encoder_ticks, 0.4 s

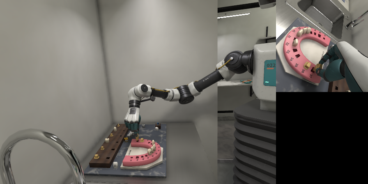R joints 22 51 84 76 -82 -45, 479 -469 98, 0 0 -100, 74 67 0, 2, tips 15 35 124, 16 60 125, 7 45 63, -10 43 56, -22 42 51. Torso joints 442. Base. Camera 907 238 486, -54 -82 -19, -82 56 -9
2304,2634,3000,2914,1112,1534,2,15,35,124,16,60,125,7,45,63,-10,43,56,-22,42,51,442,0,0,2048

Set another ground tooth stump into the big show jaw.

2281,2652,3001,2951,1150,1532,0,16,47,121,18,50,122,7,45,63,-10,44,55,-21,41,51,442,0,0,2048
